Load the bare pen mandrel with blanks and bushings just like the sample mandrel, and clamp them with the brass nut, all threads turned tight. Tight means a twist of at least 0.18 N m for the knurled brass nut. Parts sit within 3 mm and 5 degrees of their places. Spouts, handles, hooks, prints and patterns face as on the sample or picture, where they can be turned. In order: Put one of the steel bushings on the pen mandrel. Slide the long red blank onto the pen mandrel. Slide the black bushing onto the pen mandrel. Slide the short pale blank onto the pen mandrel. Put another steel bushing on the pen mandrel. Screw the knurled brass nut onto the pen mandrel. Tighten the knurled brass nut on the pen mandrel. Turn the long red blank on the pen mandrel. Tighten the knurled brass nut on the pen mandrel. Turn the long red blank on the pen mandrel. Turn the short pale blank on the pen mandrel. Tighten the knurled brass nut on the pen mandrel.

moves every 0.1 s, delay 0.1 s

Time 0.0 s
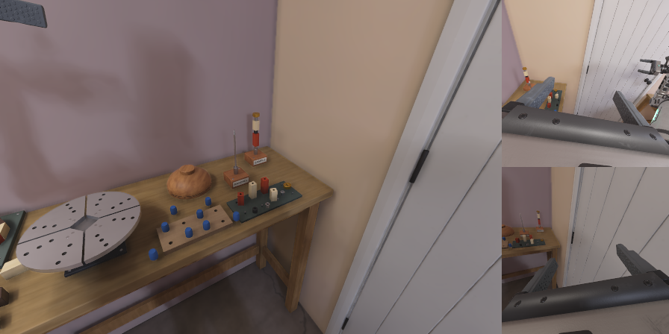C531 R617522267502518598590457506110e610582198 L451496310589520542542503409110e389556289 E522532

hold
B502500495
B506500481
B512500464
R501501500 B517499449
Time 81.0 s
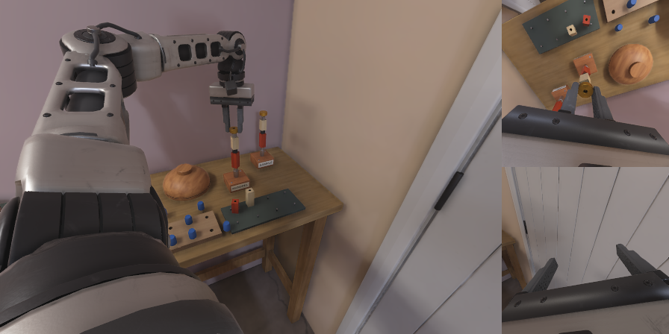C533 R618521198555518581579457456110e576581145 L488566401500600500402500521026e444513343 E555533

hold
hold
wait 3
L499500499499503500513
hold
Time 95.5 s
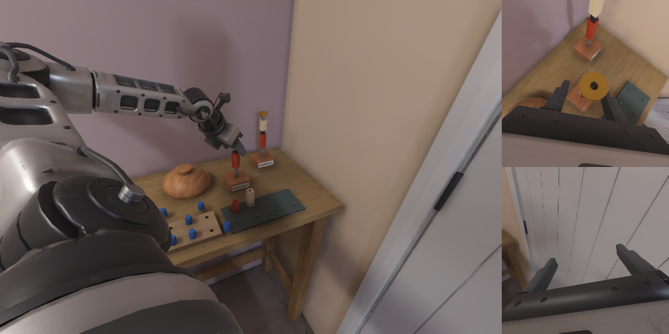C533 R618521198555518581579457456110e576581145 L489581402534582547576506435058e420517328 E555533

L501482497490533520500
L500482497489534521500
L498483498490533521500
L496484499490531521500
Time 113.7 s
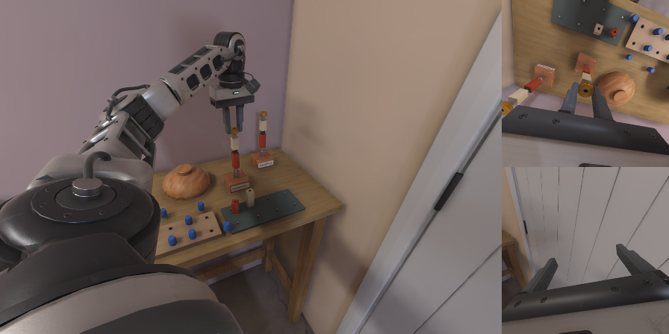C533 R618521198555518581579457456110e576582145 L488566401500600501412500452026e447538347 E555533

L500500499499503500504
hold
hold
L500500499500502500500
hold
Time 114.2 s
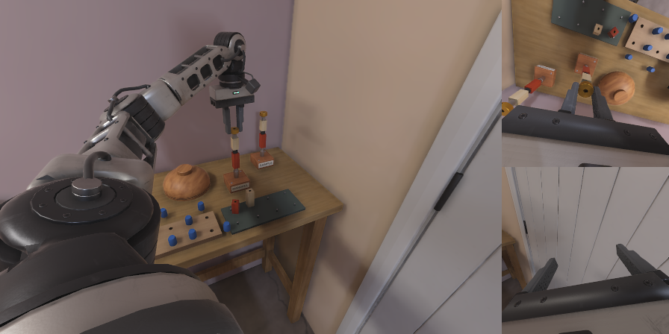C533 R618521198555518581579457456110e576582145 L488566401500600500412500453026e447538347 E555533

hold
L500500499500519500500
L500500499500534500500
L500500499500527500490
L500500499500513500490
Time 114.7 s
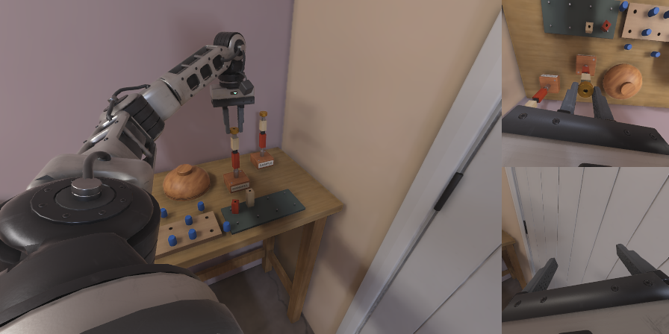C533 R618521198555518581579457456110e576582145 L488566401500600500403501477027e447538347 E555533

hold
hold
L499500499
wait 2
L500500500500500500500
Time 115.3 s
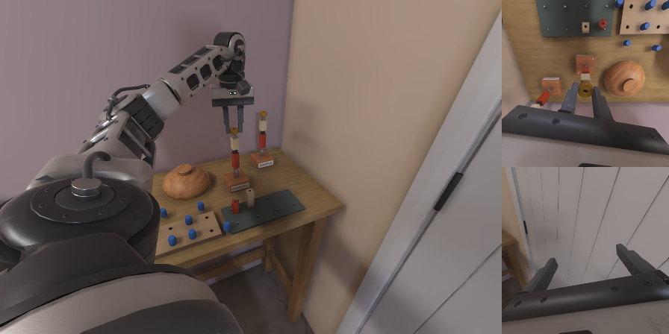C533 R618521198555518581579457456110e576582145 L488566401501600500402501482026e447538347 E555533

hold
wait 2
L500500500500500500540
L500500500500500500540
L500500500500500500529
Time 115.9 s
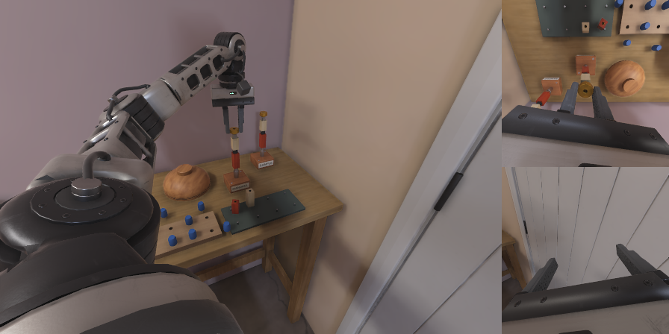C533 R618521198555518581579457456110e576582145 L488566401500600500402500482041e447538347 E555533

hold
hold
hold
L500496500500499499500
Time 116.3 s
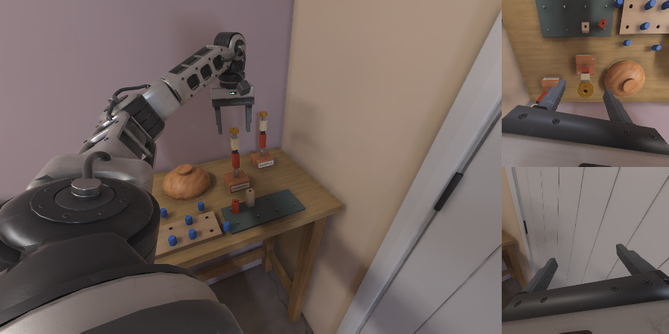C533 R618521198555518581579457456110e576582145 L488566401500600500402500482070e447538347 E555533

L500487499501497498500
L497479497503487496500
L490475493506470491500
L481477488508458487500
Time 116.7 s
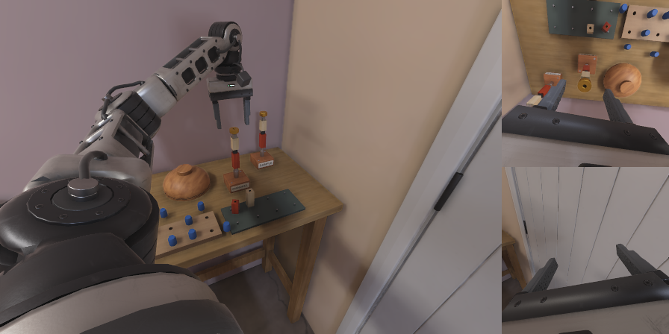C533 R618521198555518581579457456110e575582145 L487560400505600504406506467070e446536347 E555533

L474484483509454485500
L472490481508455485500e440470455
L472494481507458486500e451476454
L475496485506464488500e464485460
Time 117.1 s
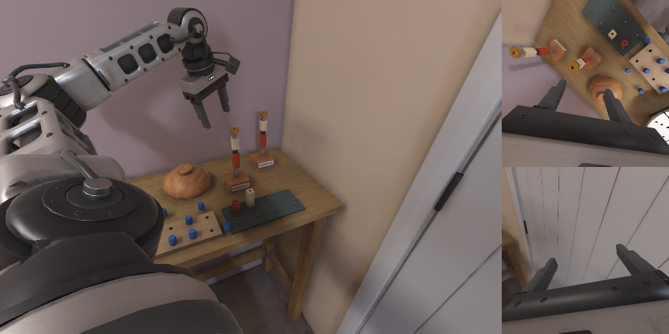C533 R618521198555518581579457456110e576582145 L476553393516595526450530419070e423527333 E555533

L482497489505473491500
L489498493503483494500
hold
hold
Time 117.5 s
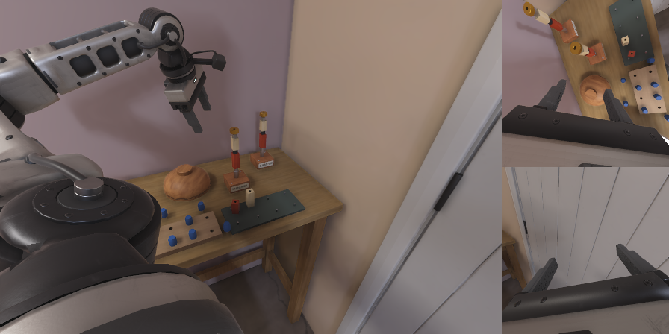C533 R618521198555518581579457456110e576582145 L469552388517591538485540410070e411522319 E555533

hold
hold
hold
hold
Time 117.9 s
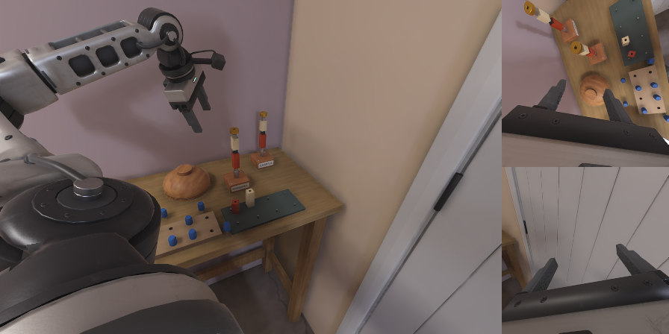C533 R618521198555518581579457456110e576582145 L469552388517591538485540410070e411522319 E555533

hold
hold
hold
hold
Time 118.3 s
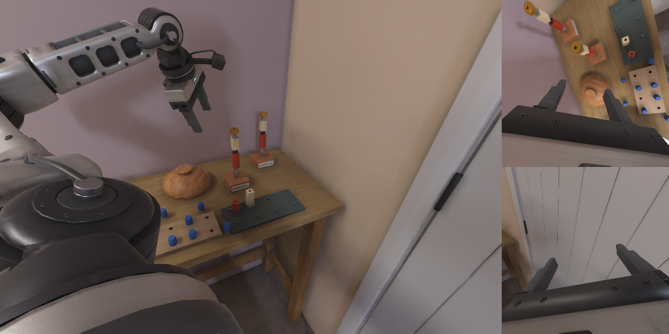C533 R618521198555518581579457456110e576582145 L469552388517591537484540410070e411522319 E555533

done
